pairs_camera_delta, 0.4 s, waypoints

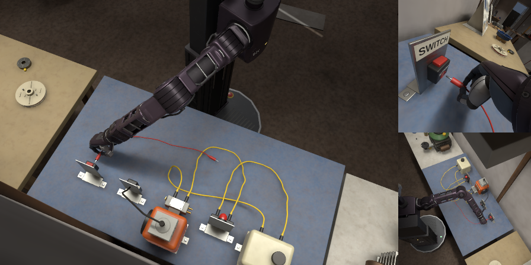R -379 82 1216, -12 64 76, -93 -33 13, 0, tips 15 29 91, 16 45 92, 6 37 56, -8 35 50, -18 34 46. Base. Camera 1197, 2 -42 -91

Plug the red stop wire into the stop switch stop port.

position x=+0 y=-2 z=-2 rotation rx=+5.5 ry=+3.0 rz=+2.3 thumb thumb_x=+1 thumb_y=+4 thumb_z=-2 index index_x=+1 index_y=-4 index_z=-2 middle middle_x=+0 middle_y=+0 middle_z=+0 ring ring_x=-1 ring_y=+0 ring_z=+0 little little_x=+1 little_y=+0 little_z=-1 | base forward=+0 left=+0 turn_left=+0.0
